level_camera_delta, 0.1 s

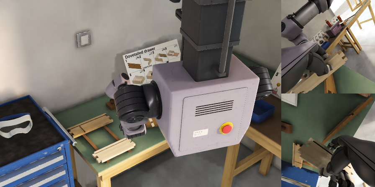R 33 1114 1564, -90 33 -28, 30 94 12, 74, tips 15 2 125, 24 90 126, 5 91 125, -15 91 121, -35 81 111. L 41 1101 1491, 31 94 11, -94 32 -14, 6, tips 15 -36 124, 21 -57 125, 5 -56 125, -11 -54 122, -29 -53 110. Base. Camera 1281, 0 55 83, 100 -1 0

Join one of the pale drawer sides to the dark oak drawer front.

R500500500500500500487t500499500i500501500m500501500r500501500l500501500 L500500500500500500494t505461479i498523489m500511495r501507497l500500500 B500500500
